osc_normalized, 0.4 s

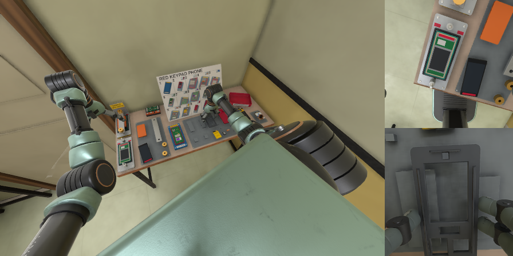R 500 -455 45, 0 -1 -100, 25 97 -1, 56, tips 0 -37 145, 12 36 146, -12 36 146. L 625 88 245, 0 0 -100, 0 -100 0, 126, tips 0 75 145, 12 -74 147, -12 -74 147. Base. Head -35 55. Camera 113 -44 735, 46 -32 -82, -57 -82 0

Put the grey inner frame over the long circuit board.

[0.061, 0.561, 0.057, 0.000, 0.000, 0.000, 0.34, 0.000, 0.000, 0.000, 0.000, 0.000, 0.000, 0.000, 0.000, 0.000, 0.000, 0.000, 0.000, 0.000, 0.000, 0.000, -1.00, 0.000, 0.000, 0.000, 0.000, 0.000, 0.000, 0.000, 0.000, 0.000, 0.000, 0.000, 0.000, 0.000, 0.000]
